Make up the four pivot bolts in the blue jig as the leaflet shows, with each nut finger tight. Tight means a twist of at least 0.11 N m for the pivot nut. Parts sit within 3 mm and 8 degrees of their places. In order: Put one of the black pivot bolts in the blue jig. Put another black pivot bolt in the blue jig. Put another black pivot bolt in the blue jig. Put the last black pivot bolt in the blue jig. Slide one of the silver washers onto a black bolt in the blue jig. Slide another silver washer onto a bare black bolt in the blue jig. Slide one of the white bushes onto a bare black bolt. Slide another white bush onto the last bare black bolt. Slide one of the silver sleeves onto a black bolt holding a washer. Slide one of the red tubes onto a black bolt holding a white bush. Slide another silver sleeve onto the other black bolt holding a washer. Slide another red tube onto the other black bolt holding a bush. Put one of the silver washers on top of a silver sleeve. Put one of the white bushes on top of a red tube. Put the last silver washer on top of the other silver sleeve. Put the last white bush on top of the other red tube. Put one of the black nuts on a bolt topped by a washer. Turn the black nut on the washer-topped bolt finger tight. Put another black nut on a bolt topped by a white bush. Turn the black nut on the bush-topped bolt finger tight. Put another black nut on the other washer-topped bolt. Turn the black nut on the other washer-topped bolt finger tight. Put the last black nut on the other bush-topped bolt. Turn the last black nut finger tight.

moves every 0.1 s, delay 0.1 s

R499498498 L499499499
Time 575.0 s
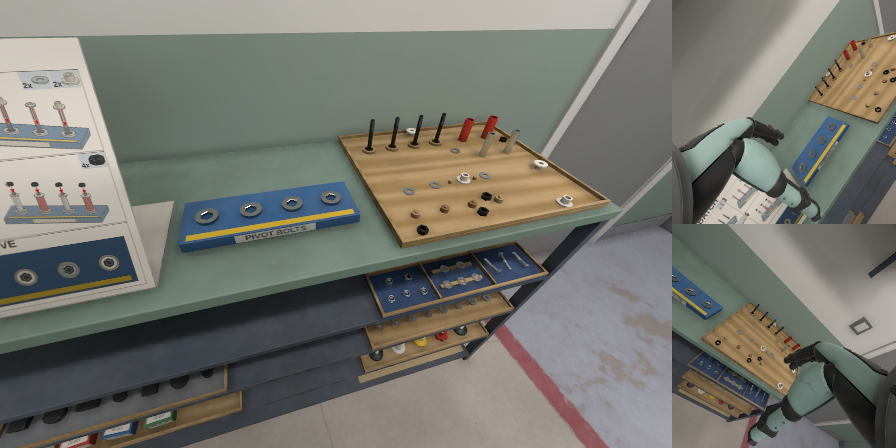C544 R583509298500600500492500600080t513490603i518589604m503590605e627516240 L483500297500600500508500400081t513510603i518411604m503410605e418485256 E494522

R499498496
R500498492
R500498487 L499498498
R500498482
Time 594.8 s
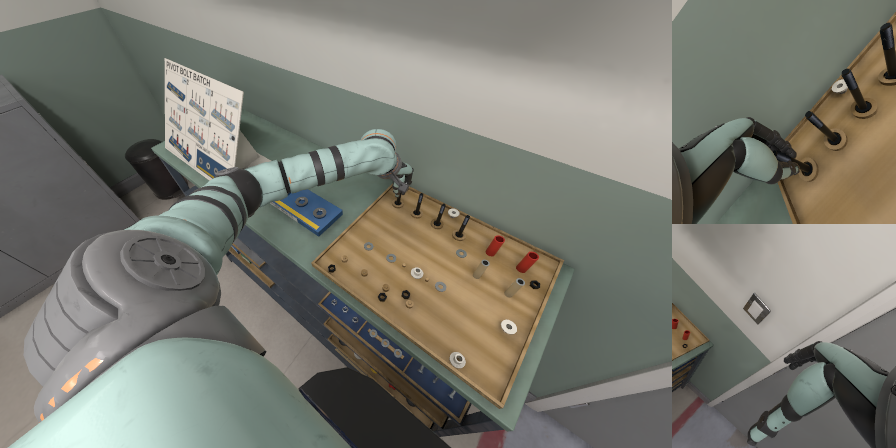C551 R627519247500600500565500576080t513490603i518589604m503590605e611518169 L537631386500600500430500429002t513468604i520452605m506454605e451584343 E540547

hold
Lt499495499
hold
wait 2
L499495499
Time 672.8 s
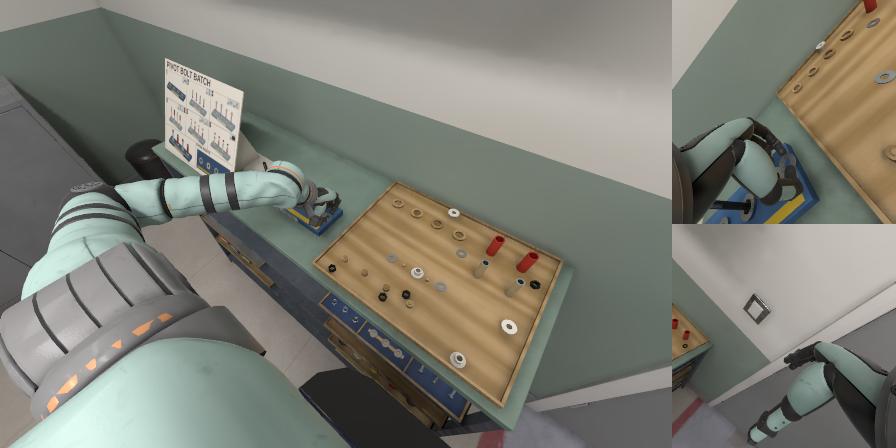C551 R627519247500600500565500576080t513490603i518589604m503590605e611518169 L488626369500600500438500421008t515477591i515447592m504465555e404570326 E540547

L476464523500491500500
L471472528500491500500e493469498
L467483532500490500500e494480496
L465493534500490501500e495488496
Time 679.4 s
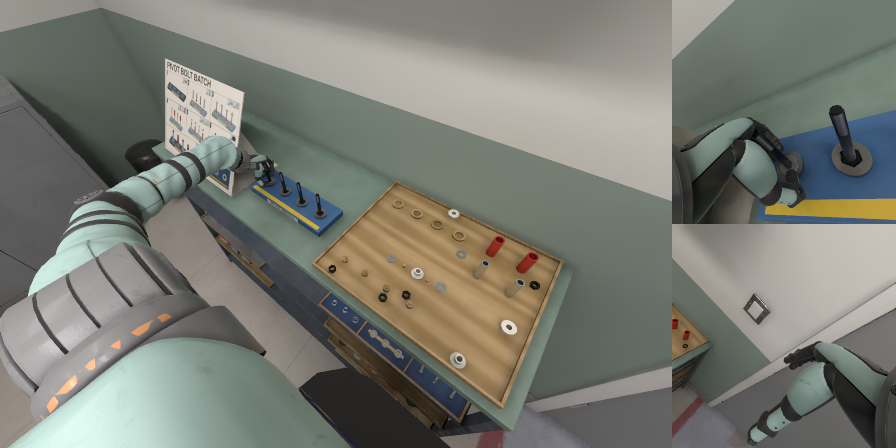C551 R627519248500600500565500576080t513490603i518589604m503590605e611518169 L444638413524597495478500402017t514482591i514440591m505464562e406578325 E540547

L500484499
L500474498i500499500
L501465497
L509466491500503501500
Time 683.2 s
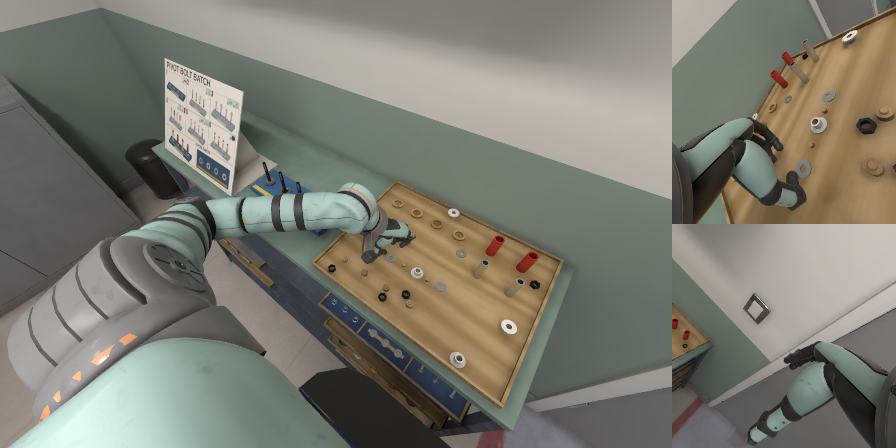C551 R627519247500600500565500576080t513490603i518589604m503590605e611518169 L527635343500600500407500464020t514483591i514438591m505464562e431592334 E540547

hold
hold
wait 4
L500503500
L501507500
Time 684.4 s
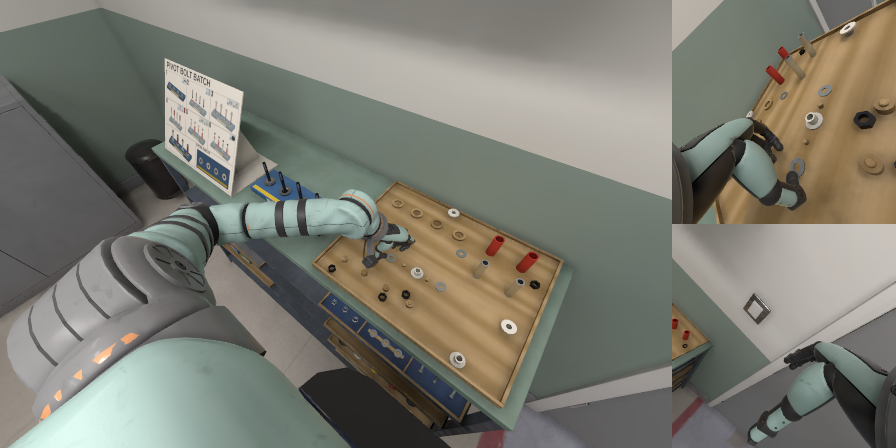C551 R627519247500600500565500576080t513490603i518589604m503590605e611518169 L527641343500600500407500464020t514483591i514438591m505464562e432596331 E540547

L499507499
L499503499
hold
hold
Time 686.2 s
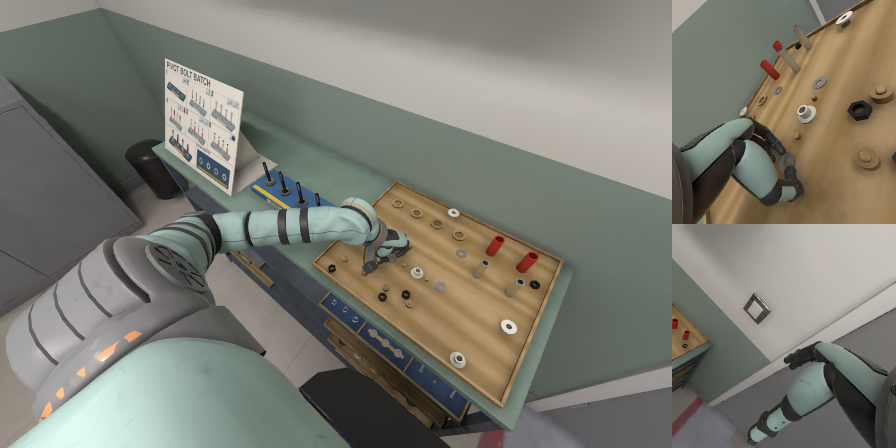C551 R627519247500600500565500576080t513490603i518589604m503590605e611518169 L527644343500600500407500464010t514477591i515446592m505464559e432597330 E540547

hold
Lm500500497
Lm499501499
hold
Lm500502499
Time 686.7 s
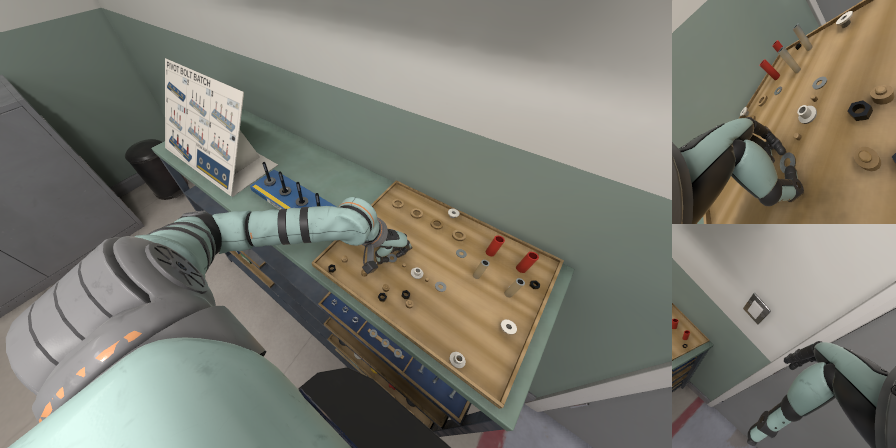C551 R627519247500600500565500576080t513490603i518589604m503590605e611518169 L527644343500600500407500464009t514477591i515446592m505465555e432597330 E540547

hold
Lm500501499
Lm500501499
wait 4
Lt500498499i501503499
Lt500501500i500501500
Li500499500
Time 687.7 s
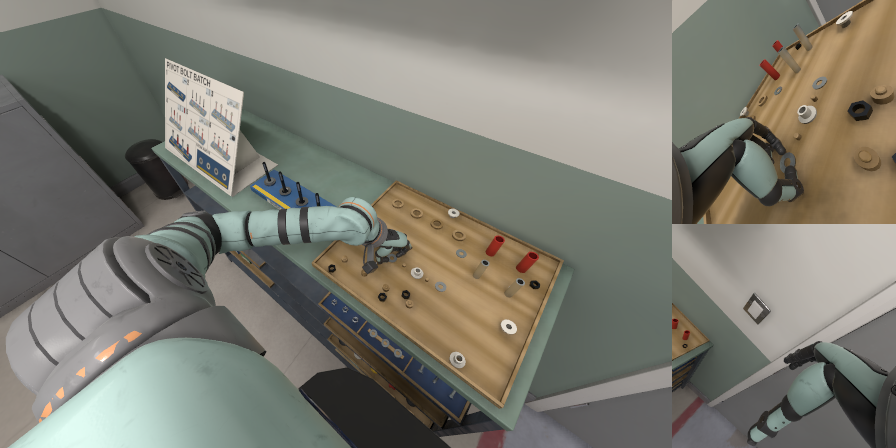C551 R627519247500600500565500576080t513490603i518589604m503590605e611518169 L527644343500600500407500464009t515477591i515446592m505466554e432597330 E540547

Lt500502500i500498500
Lt500503500i500497500
Lt499503500i499496500
Lt500503500i499494500
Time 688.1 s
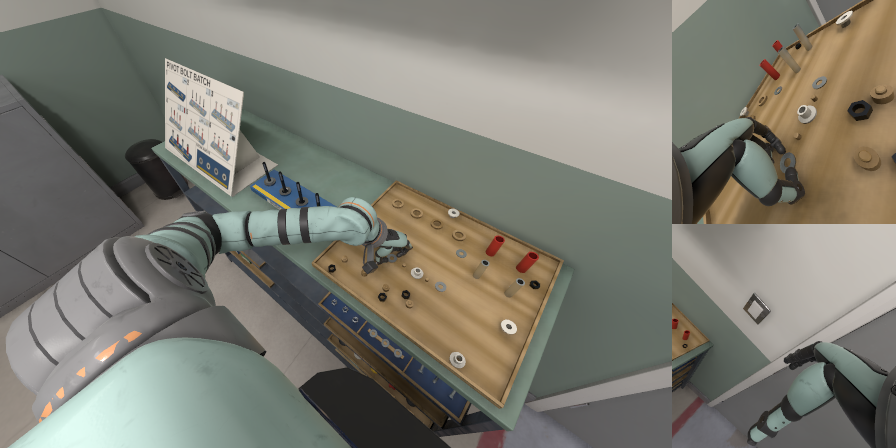C551 R627519247500600500565500576080t513490603i518589604m503590605e611518169 L527644343500600500407500464013t514480591i515443592m505466554e432597330 E540547

hold
Lt500501500i499496500
hold
L499498499500504500500
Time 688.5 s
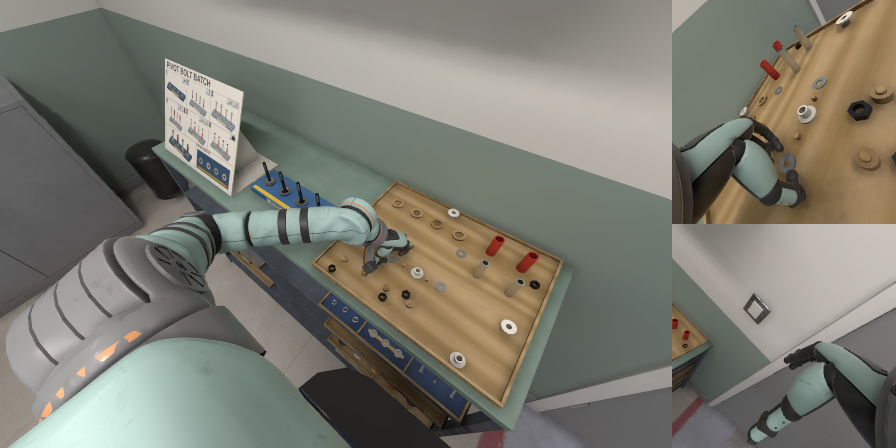C551 R627519247500600500565500576080t513490603i518589604m503590605e611518169 L527644343500600500407500464017t514482591i514439591m505466554e432597330 E540547

L499497499500510500500
L500497499500513500500m500499502
L500498499500515499500i500501500m500499504
L499499500500515499500m501499505
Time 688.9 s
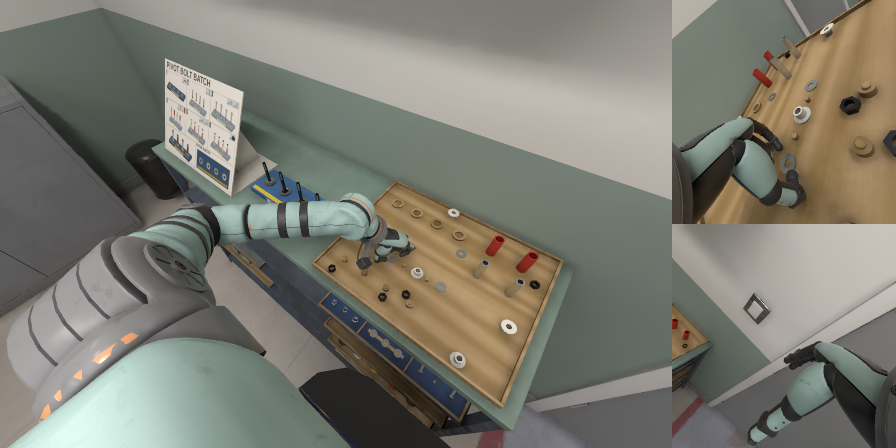C551 R627519247500600500565500576080t513490603i518589604m503590605e611518169 L528644343500600500402500482018t514482591i514438592m505466556e432593333 E540547

L499500500500515500500m501499505
L500500499500511500500m500498504
L500499499500505500500m500498503
Lm500499502
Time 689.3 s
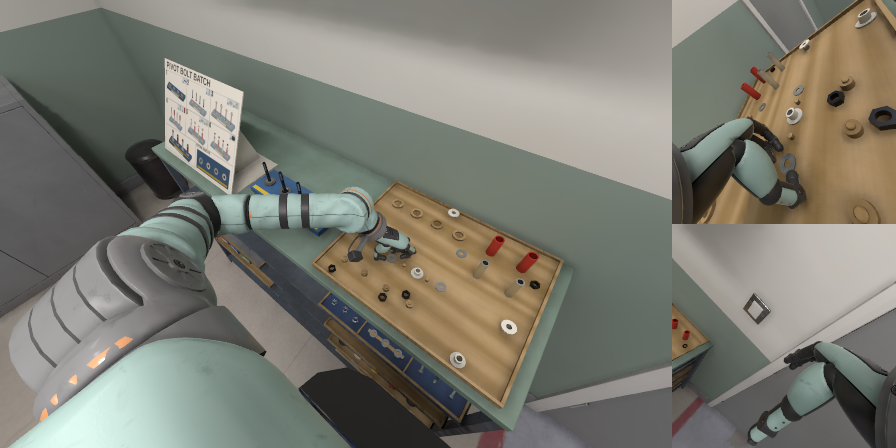C551 R627519247500600500565500576080t513490603i518589604m503590605e611518169 L528644343500600501400500498018t514482591i514439591m505464561e432590335 E540547

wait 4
L499499499i500501500
hold
hold
Lt500497500i500503500
Lt500495500i500505500
hold
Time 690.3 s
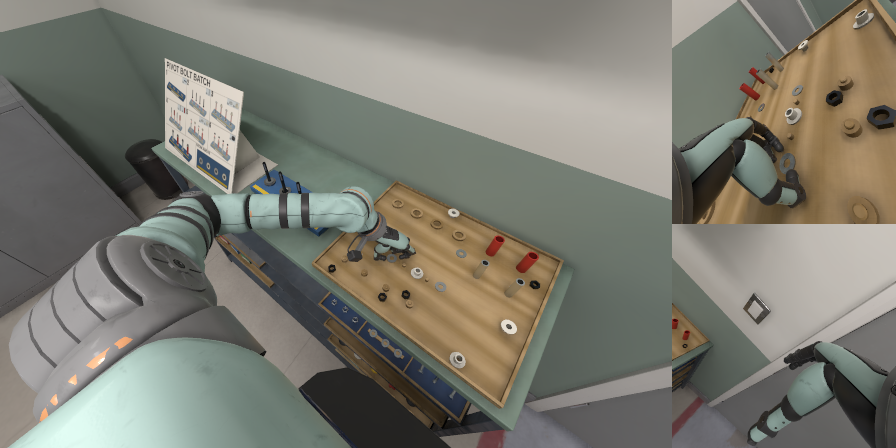C551 R627519247500600500565500576080t513490603i518589604m503590605e611518169 L528644343500600500400500498015t514480591i514442591m505464562e432590335 E540547

Li500505500
Lt500498500i500505500
Lt500498500i500505500
Lt500498500i500503500
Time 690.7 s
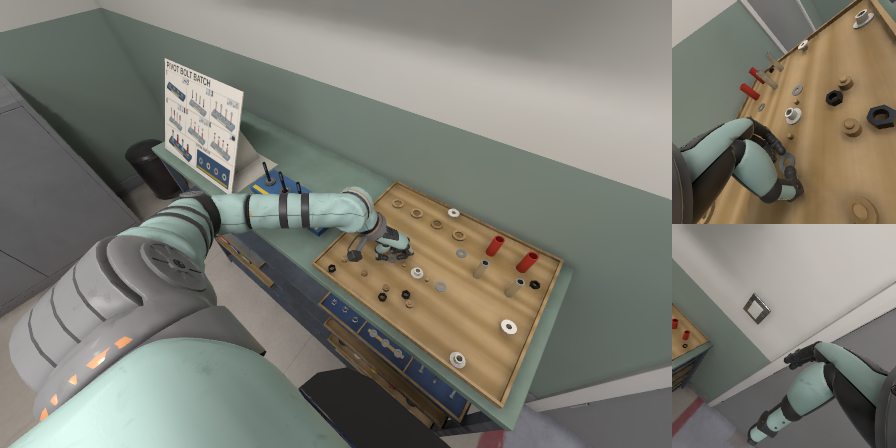C551 R627519247500600500565500576080t513490603i518589604m503590605e611518169 L528644343500600500400500498009t514477591i515447592m506464562e432590335 E540547

Lt500500499i500502499
Lt501497498i501503498m500500498
Lm500500497
Lt501495498i501504498
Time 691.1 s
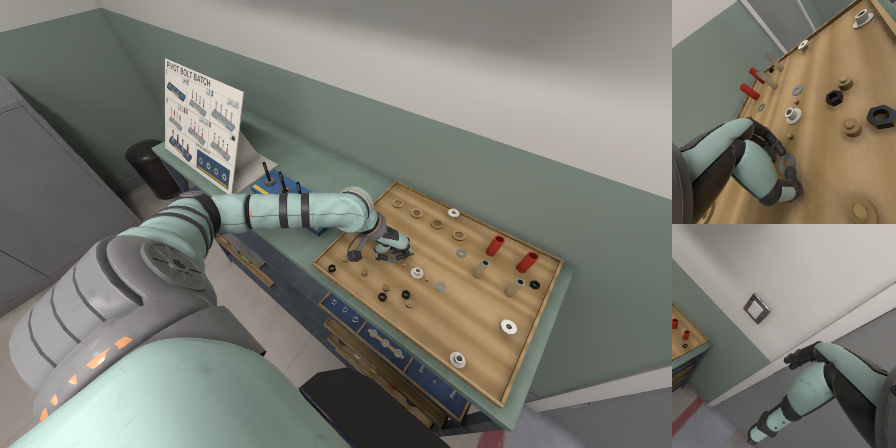C551 R627519247500600500565500576080t513490603i518589604m503590605e611518169 L527644343500600500400500498009t515477591i515447591m506464560e432590335 E540547

Lm500500497
Lt500496498m500500497
hold
Lm500500497
hold
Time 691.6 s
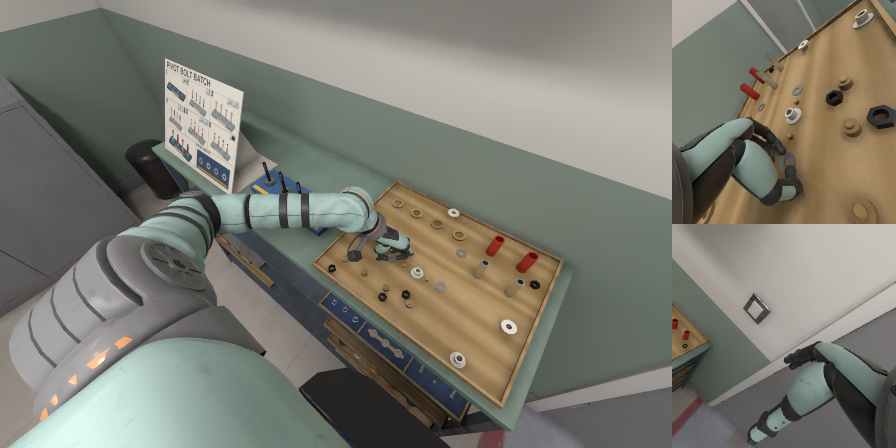C551 R627519247500600500565500576080t513490603i518589604m503590605e611518169 L527644343500600500400500498009t515477591i515447591m506464556e432590335 E540547

L500496499
L499491500
L495485503500498500500
L491480506500496500500
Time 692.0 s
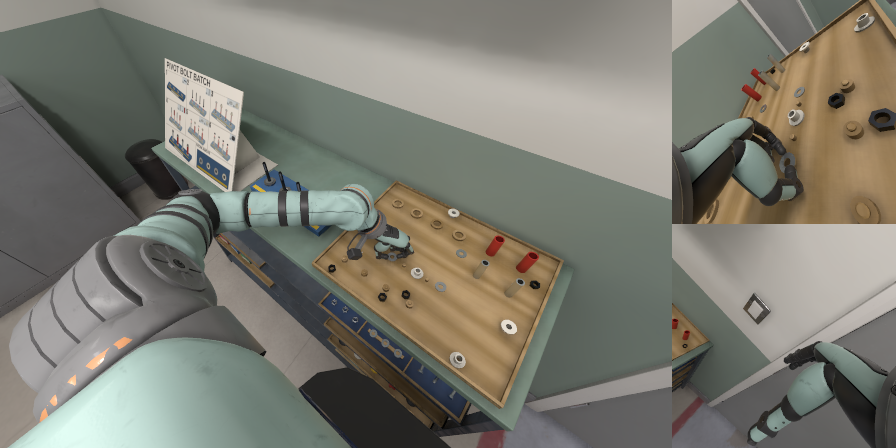C551 R627519247500600500565500576080t513490603i518589604m503590605e611518169 L527641343500600500400500496009t515477591i515447592m506464555e431588336 E540547

L484477511500494500500
L477476517499492500500
L471476522499491500500
L468477525500490500500
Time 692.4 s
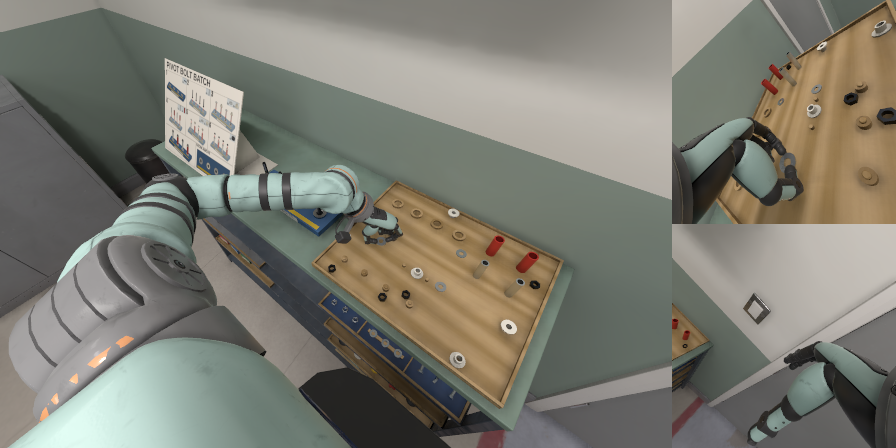C551 R627519247500600500565500576080t513490603i518589604m503590605e611518169 L517631351500600500401500485009t515477591i515447592m506464555e422578337 E540547

L466479526500489500500
L465480527500489500500
L464481528500490500500
L464483528500490500500
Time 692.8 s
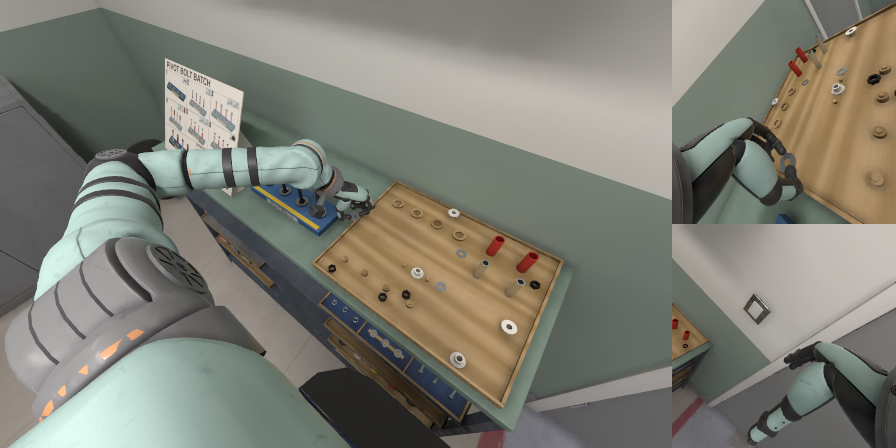C551 R627519247500600500565500576080t513490603i518589604m503590605e611518169 L502622363500600500405500469009t515477591i515447592m506464555e411563335 E540547

L464484528500490500500
L463485528500489501500
L463487528500489501500e490476492
L464490528500490500500
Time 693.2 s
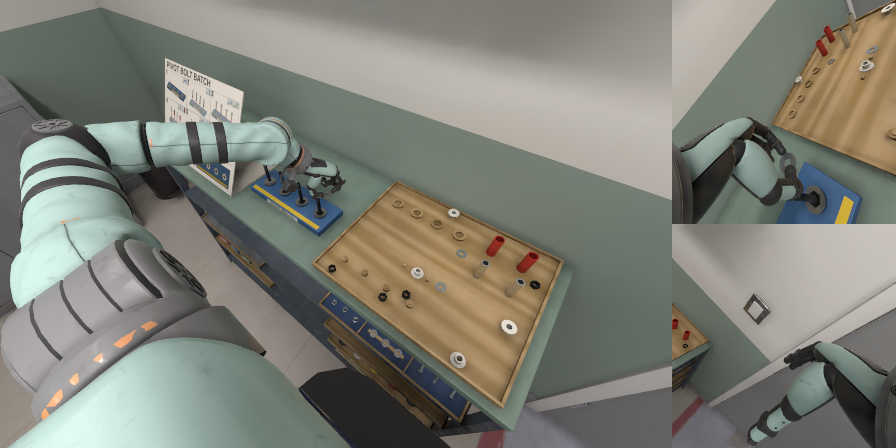C551 R627519247500600500565500576080t513490603i518589604m503590605e611518169 L486616377500600499411500454009t515477591i515447592m506464555e405550331 E540547

L465493527501491500500
L469496524501491501500
L475502518500493501500
L482506513500495500500
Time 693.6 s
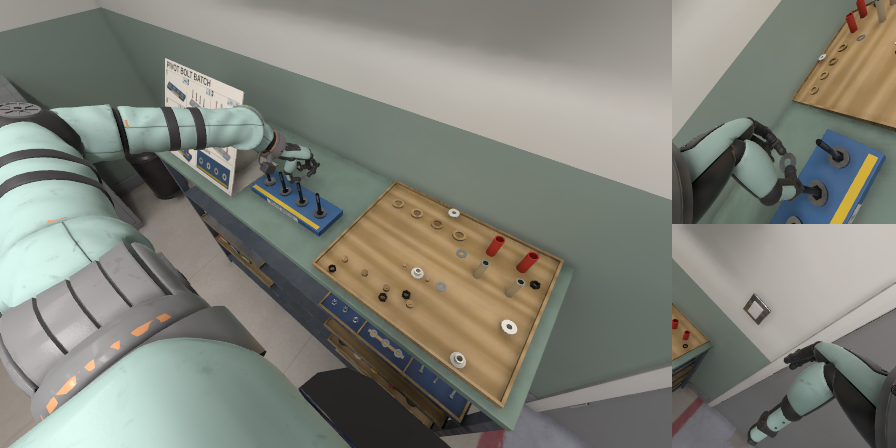C551 R627519247500600500565500576080t513490603i518589604m503590605e611518169 L473615388500600500418500443009t515477591i515447592m506464555e403545329 E540547

L490508507500496500500
L496506502
L499503499
hold
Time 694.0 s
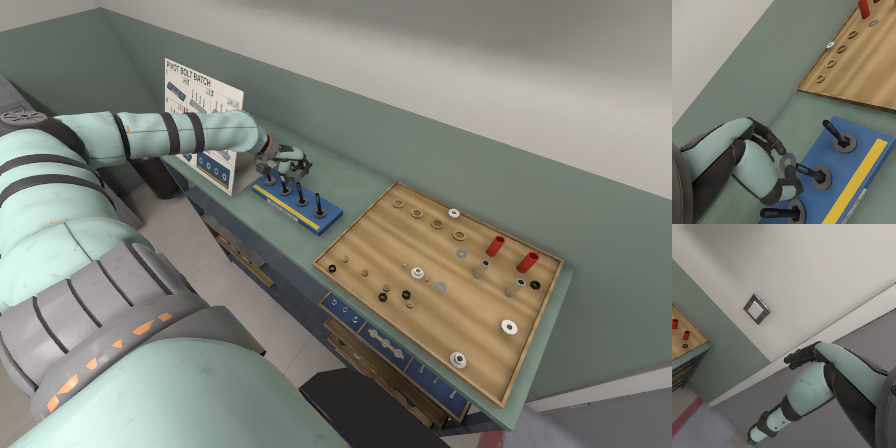C551 R627519247500600500565500576080t513490603i518589604m503590605e611518169 L470619390500600499420500440009t515477591i515447592m506464555e403548328 E540547

hold
hold
L500498499
Li501506498m499502499
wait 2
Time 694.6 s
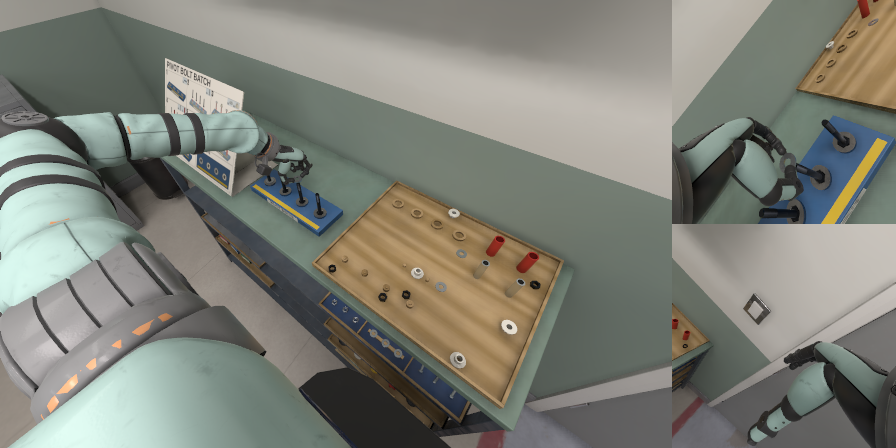C551 R627519247500600500565500576080t513490603i518589604m503590605e611518169 L470618390500600500420500440008t515477591i515447592m505465554e403548328 E540547

hold
Lt499497499i500505498m500501500
hold
hold
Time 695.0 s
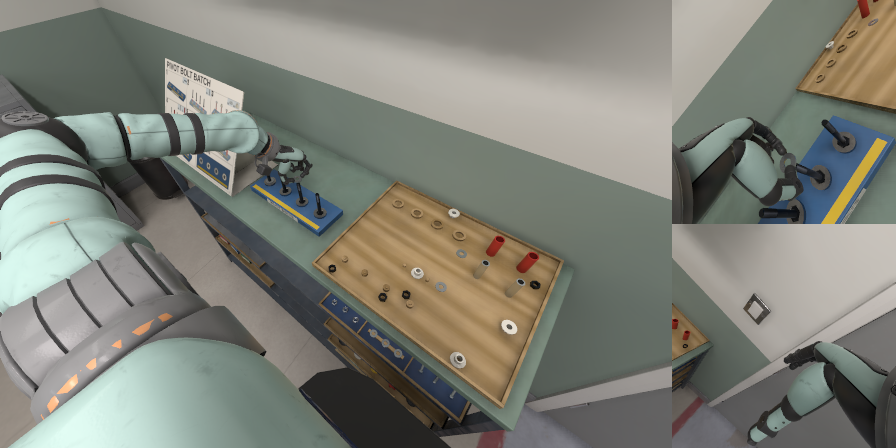C551 R627519247500600500565500576080t513490603i518589604m503590605e611518169 L470618390500600500420500440008t514477591i515447592m505466554e403548328 E540547

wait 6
L500498499
hold
hold
L499502499498500498500
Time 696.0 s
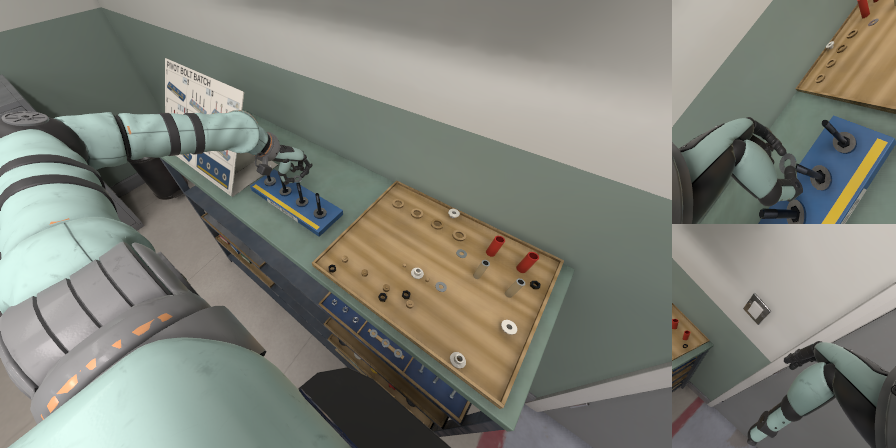C551 R627519247500600500565500576080t513490603i518589604m503590605e611518169 L470618390500600500420500440008t514477591i515447592m505466554e403548329 E540547

L500505500495500497500
L500505500
L500503499
L500502499
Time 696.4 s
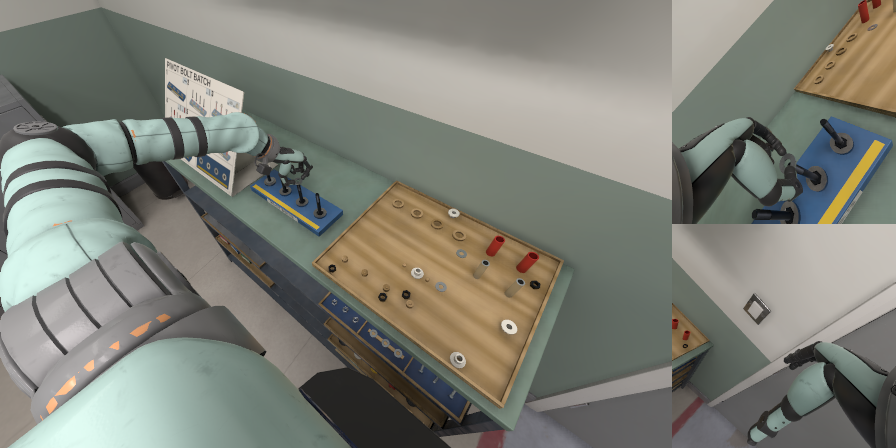C551 R627519247500600500565500576080t513490603i518589604m503590605e611518169 L471621390503600495420499440008t514477591i515447592m505466554e403552329 E540547

L500502499
L500503499
L499504499
L499502499
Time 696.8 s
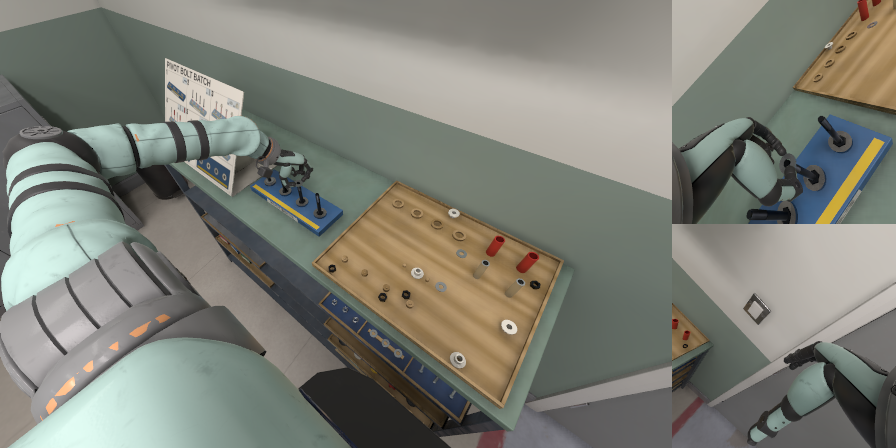C551 R627519247500600500565500576080t513490603i518589604m503590605e611518169 L471623390503600495420499440008t514477591i515447592m505466554e403554329 E540547

hold
L500499499
hold
L500499499499500499500
L499501499496500496500
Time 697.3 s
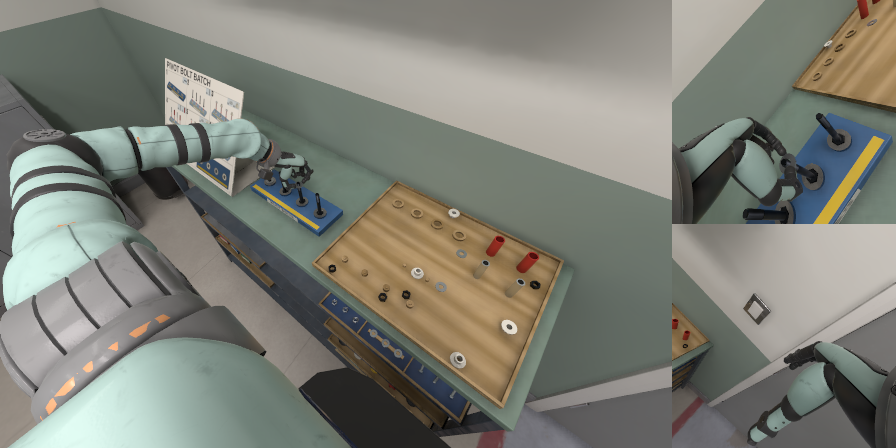C551 R627519247500600500565500576080t513490603i518589604m503590605e611518169 L471624390503600495420499440008t514477591i515447592m505466554e404555329 E540547

L499503500493500493500
L499505500491500492500
L499506500492500493500
L499512499495500496500
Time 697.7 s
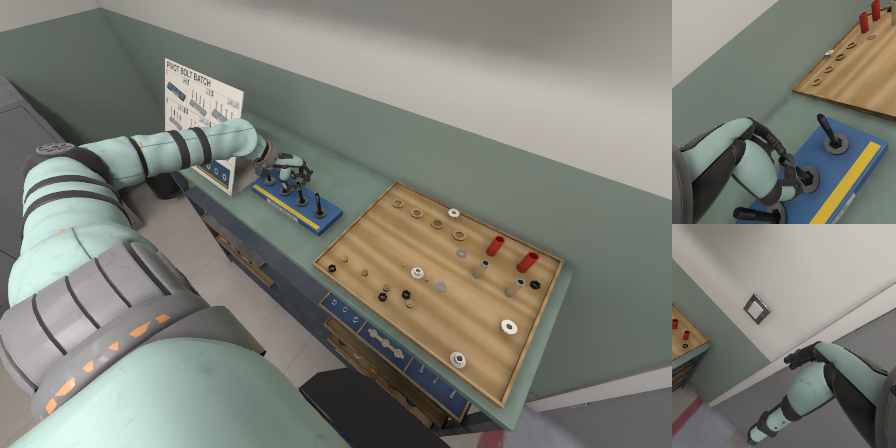C551 R627519247500600500565500576080t513490603i518589604m503590605e611518169 L471626390513598484420500440008t514477591i515447592m505466554e404562329 E540547

L499517499
L499518499
L500518499
L500514499
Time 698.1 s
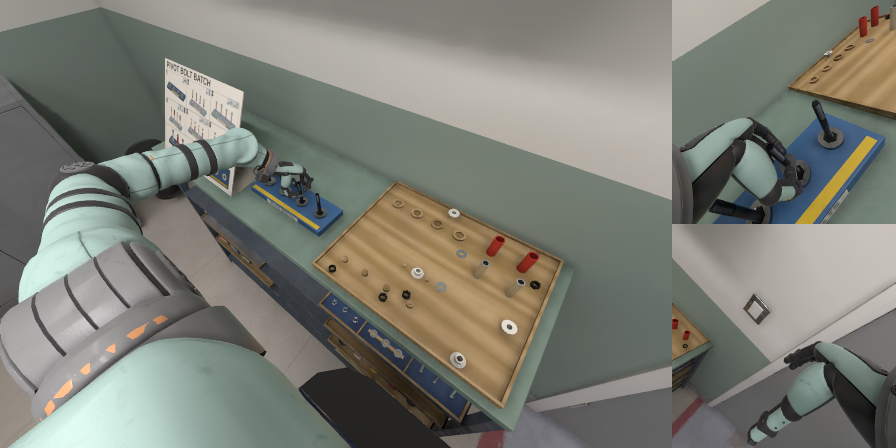C551 R627519247500600500565500576080t513490603i518589604m503590605e611518169 L470634390515597480420500440008t514477591i515447592m505466554e406570328 E540547

L499508499
hold
L500499499
hold
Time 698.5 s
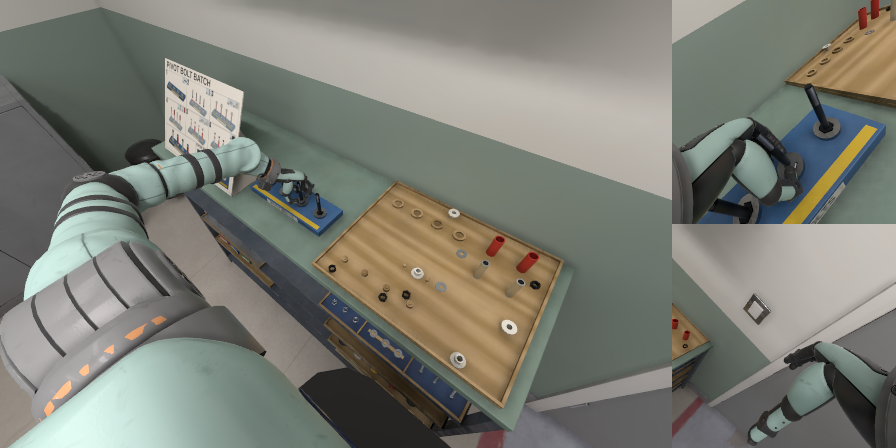C551 R627519247500600500565500576080t513490603i518589604m503590605e611518169 L470638390515597481420500440008t514477591i515447592m505466554e407571328 E540547

hold
Lt500498499i501504499
Lt500499500i500501500
Lt500501500i500499500
Lt500502500i500498500
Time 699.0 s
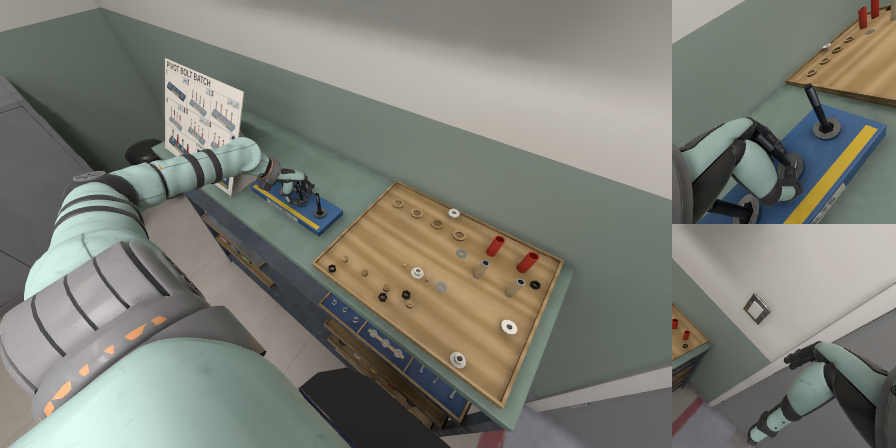C551 R627519247500600500565500576080t513490603i518589604m503590605e611518169 L471638390515597481420500440008t514477591i515447592m505466554e407571328 E540547

Lt500503500i500497500
Lt499506501i499493500m500499503
Lt500503499i499494499m501499504
Lm501499505
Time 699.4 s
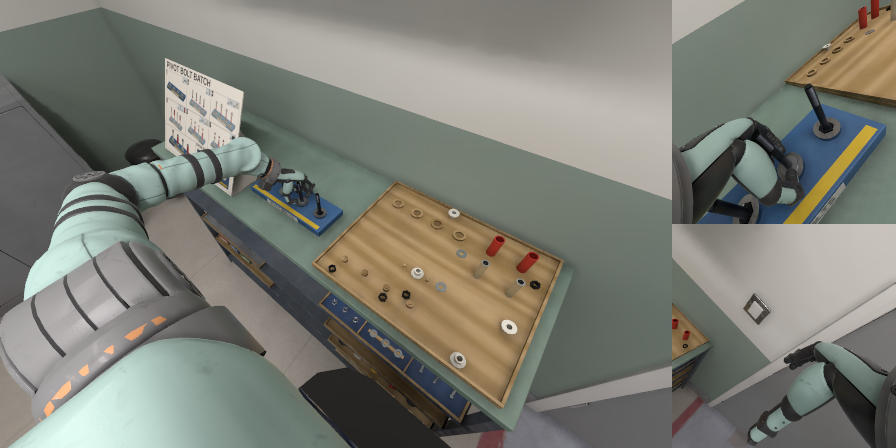C551 R627519247500600500565500576080t513490603i518589604m503590605e611518169 L470638390515597481420500440016t513482592i514441592m505466556e407571328 E540547

Lm500499504
Lm500498504
Lm500498503
hold
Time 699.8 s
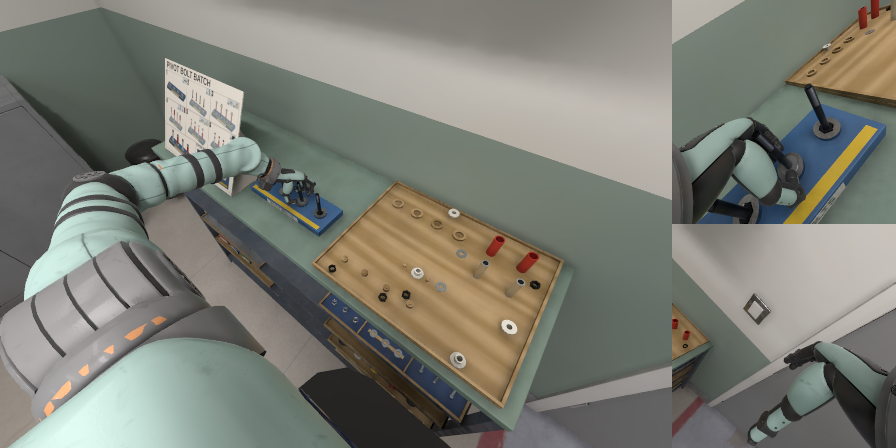C551 R627519247500600500565500576080t513490603i518589604m503590605e611518169 L470638390515597481420500440017t514482590i514439591m505464561e407571328 E540547

hold
L500493499m500500501
L500486499
L499476499
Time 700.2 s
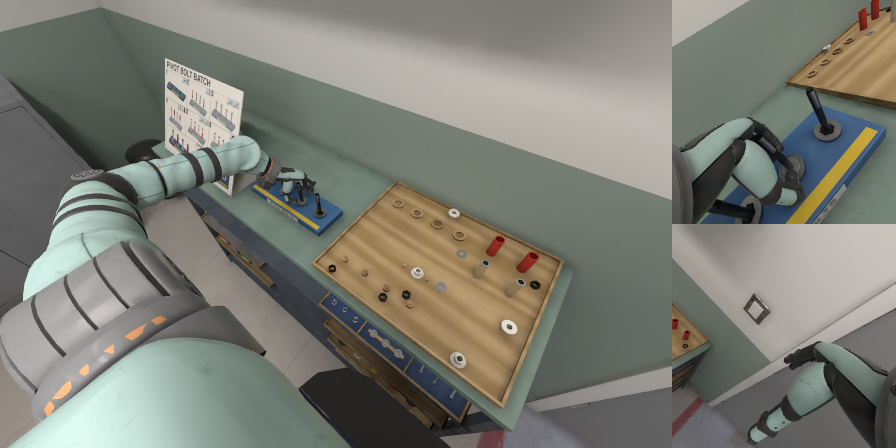C551 R627519247500600500565500576080t513490603i518589604m503590605e611518169 L471635390515597481420500440018t514482590i514439591m505464562e406569328 E540547

L499468499
L500464499
L501463498
L500470498
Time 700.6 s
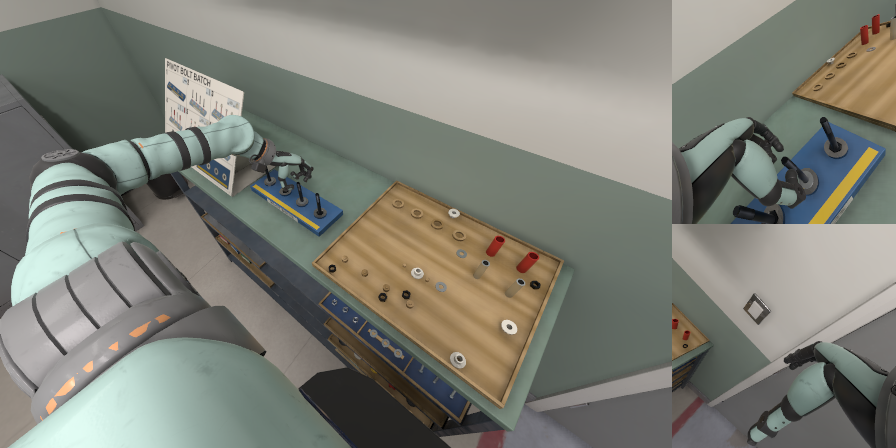C551 R627519247500600500565500576080t513490603i518589604m503590605e611518169 L471620389515597481420500440018t514482590i514439591m505464562e403559328 E540547

L499480499
L500489500
hold
hold
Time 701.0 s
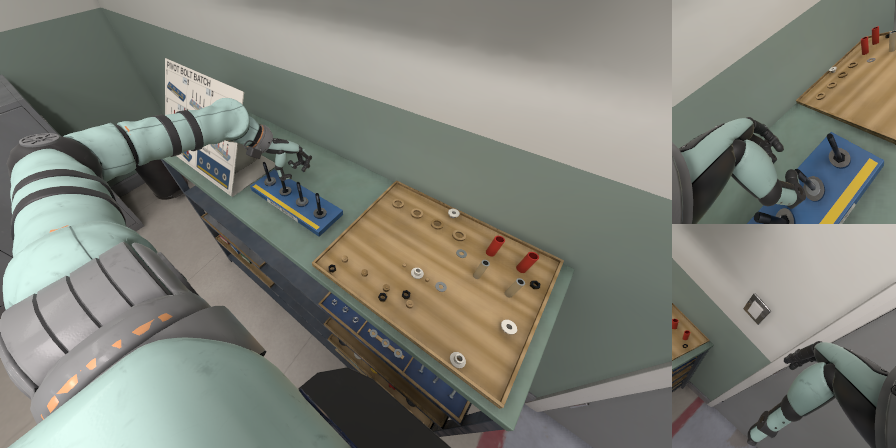C551 R627519247500600500565500576080t513490603i518589604m503590605e611518169 L471615390515597481420500440018t514482590i514439591m505464562e403555328 E540547

L499499498
hold
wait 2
Lt500501503i500497505m500500503
Lt501509511i501488512m499496519
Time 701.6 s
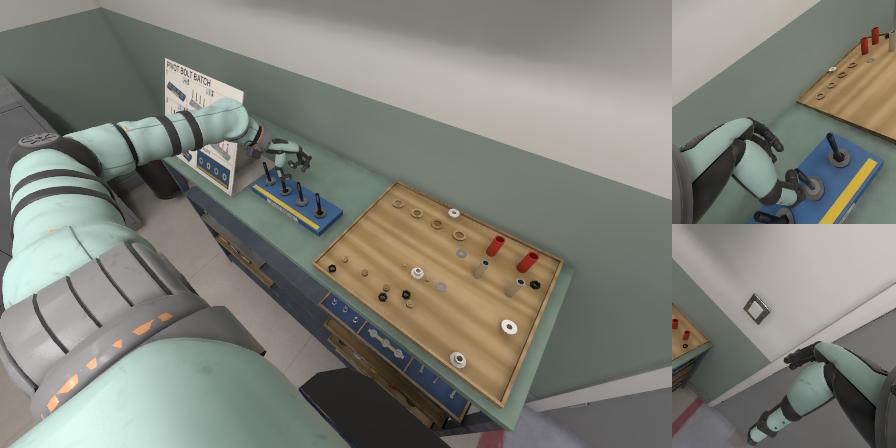C551 R627519247500600500565500576080t513490603i518589604m503590605e611518169 L470615390515597481420500440018t514482590i514439591m505464563e403555328 E540547

Lt500520514i504478513m499478536
Lt499526509i505477507m499456538
Lt500519503i505487502m501455524
Lt499510500
